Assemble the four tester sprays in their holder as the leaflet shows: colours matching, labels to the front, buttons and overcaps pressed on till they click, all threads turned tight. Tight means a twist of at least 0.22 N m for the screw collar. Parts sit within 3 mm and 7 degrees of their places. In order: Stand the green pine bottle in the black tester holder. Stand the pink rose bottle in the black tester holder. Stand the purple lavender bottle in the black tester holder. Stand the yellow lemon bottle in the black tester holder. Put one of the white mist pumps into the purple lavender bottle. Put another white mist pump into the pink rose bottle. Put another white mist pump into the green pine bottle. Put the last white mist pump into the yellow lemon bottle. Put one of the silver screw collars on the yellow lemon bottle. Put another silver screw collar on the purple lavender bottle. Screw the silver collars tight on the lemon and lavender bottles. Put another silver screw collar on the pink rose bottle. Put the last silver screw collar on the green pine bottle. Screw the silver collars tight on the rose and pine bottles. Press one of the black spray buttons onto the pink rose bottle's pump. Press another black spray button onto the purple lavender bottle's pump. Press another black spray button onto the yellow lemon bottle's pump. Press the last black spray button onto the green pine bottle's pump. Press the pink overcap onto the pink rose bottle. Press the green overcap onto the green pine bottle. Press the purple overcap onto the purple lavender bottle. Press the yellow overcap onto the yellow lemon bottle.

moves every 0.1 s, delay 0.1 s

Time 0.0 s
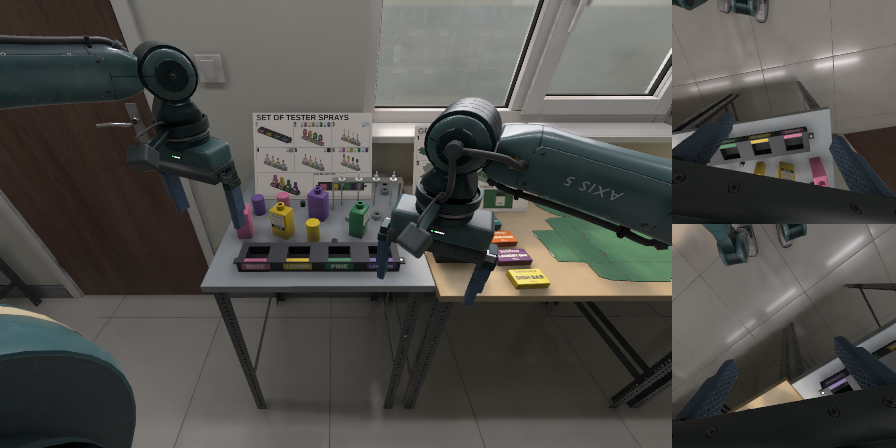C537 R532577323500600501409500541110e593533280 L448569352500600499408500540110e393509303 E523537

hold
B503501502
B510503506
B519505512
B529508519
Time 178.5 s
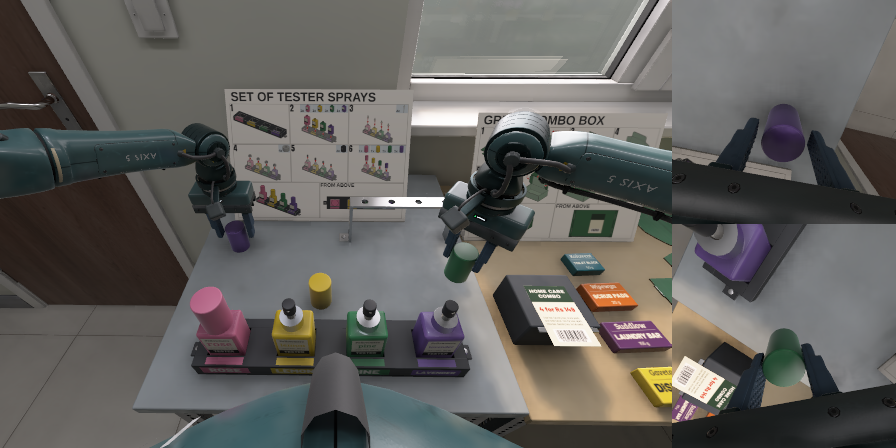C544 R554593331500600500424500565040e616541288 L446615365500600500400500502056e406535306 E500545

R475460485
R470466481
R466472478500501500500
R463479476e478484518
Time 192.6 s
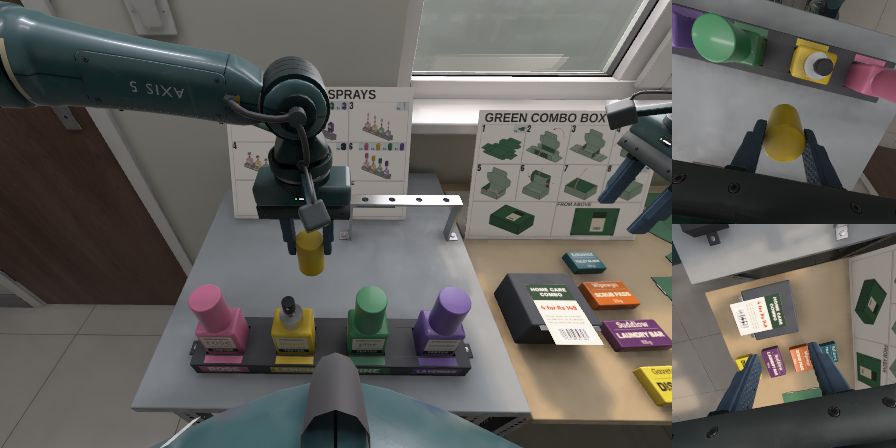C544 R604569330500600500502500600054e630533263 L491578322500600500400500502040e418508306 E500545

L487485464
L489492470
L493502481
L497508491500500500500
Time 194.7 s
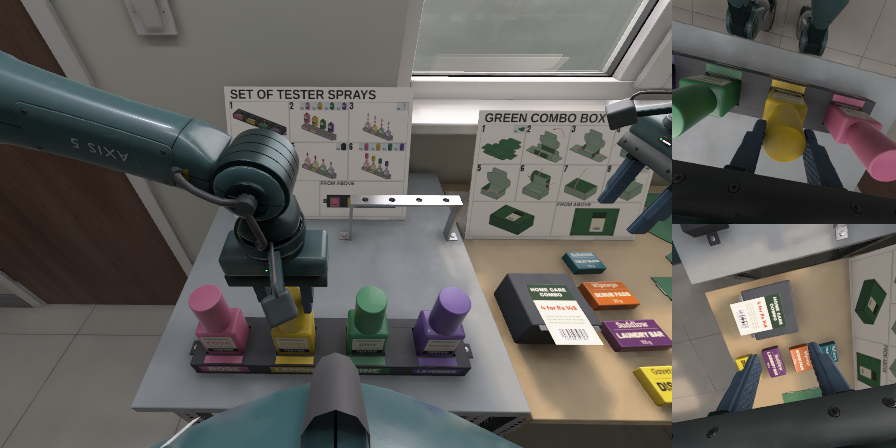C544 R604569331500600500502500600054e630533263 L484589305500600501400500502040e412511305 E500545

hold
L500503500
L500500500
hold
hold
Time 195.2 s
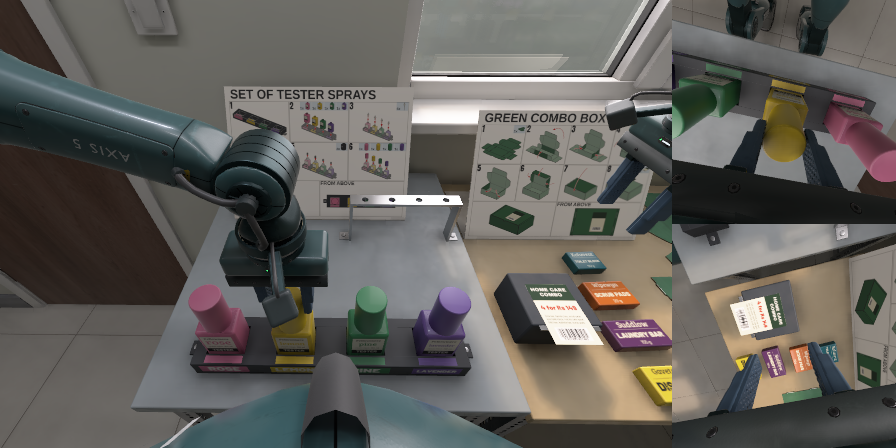C544 R604569330500600500502500600054e630533263 L484589305500600500400500502041e412511305 E500545

L500500500500500500513
hold
hold
hold
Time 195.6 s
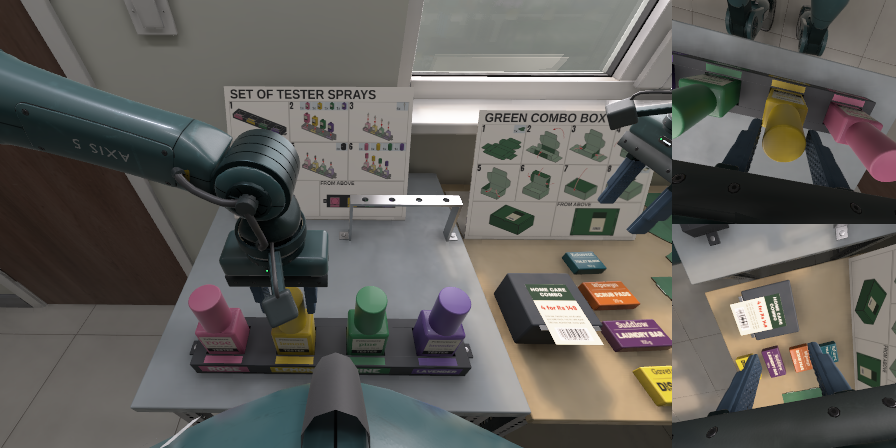C544 R604569330500600500502500600054e630533263 L484589305500600500400500502053e412511305 E500545

L500498500
L500489500e499491496
L499479500
L497473501
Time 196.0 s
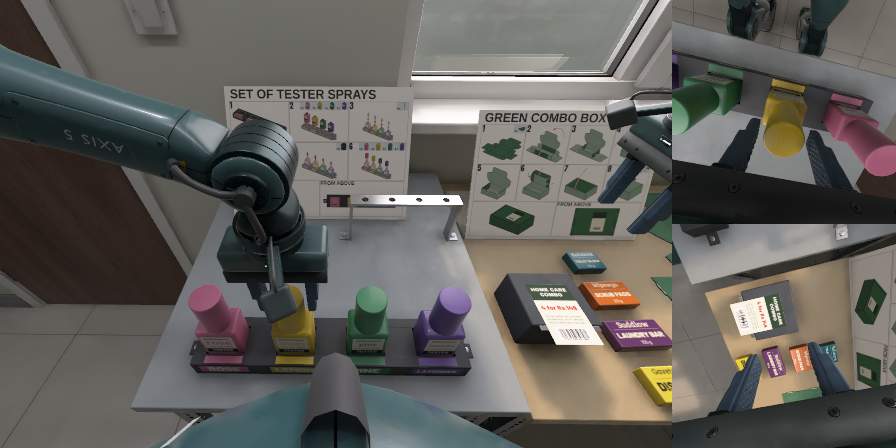C544 R604569330500600500502500600054e630533263 L484585305500600500400500502054e412509305 E500545

L493472502
L486469506
L480468508
L479471508
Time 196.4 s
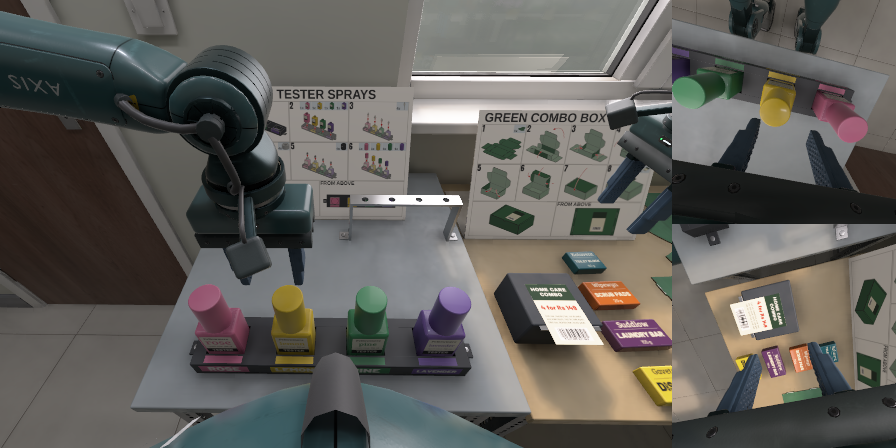C544 R604569330500600500502500600054e630533263 L480572307500600500400500502054e407505300 E500545

L481476507e484493485
L486483506
L491489504
L496494502
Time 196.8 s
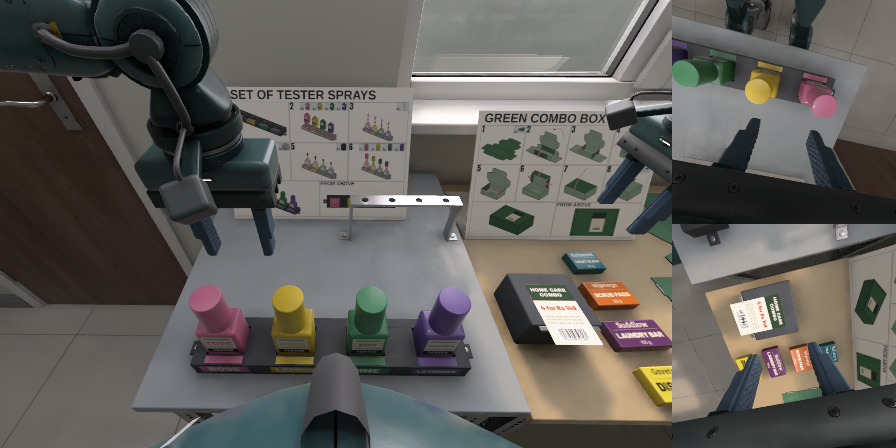C544 R604569330500600500502500600054e630533263 L472563310500600500400500502054e399503293 E500545

hold
hold
hold
hold
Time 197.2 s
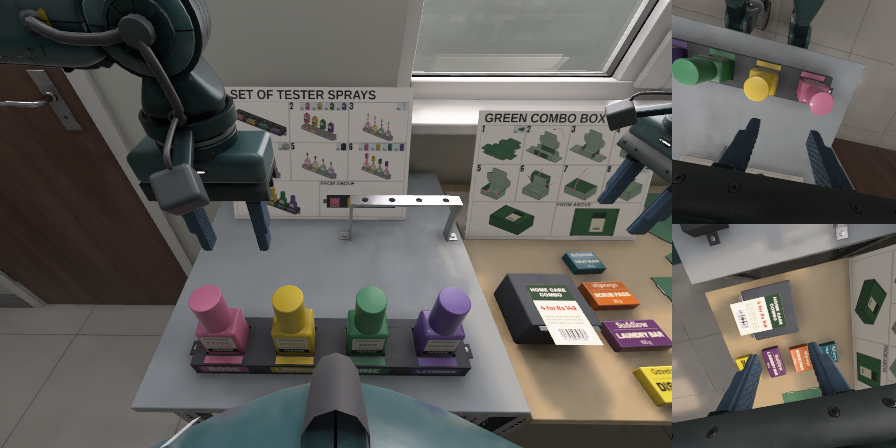C544 R604569330500600500502500600054e630533263 L472562310500600500400500502054e398502293 E500545

hold
hold
hold
hold
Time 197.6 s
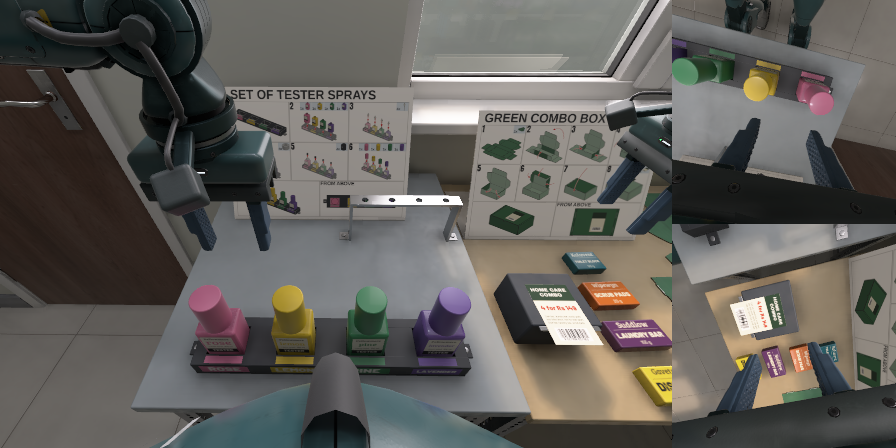C544 R604569330500600500502500600054e630533263 L472562310500600500400500502054e399502293 E500545

hold
hold
hold
hold
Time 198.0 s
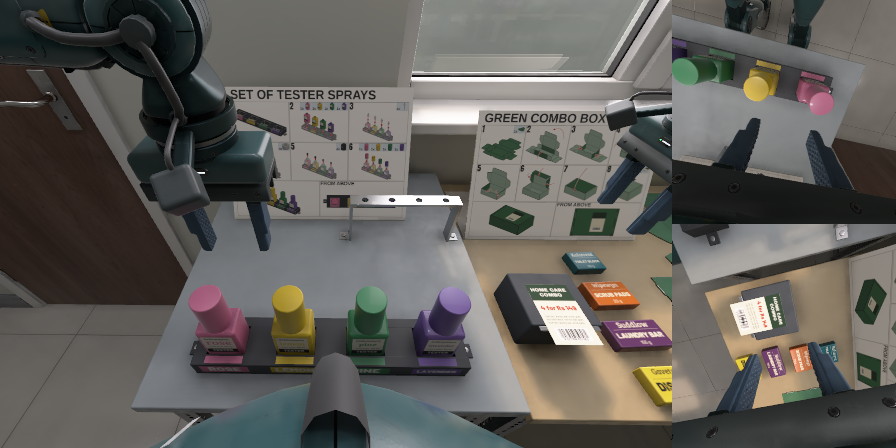C544 R604569330500600500502500600054e630533263 L472562310500600500400500502054e399502293 E500545

done
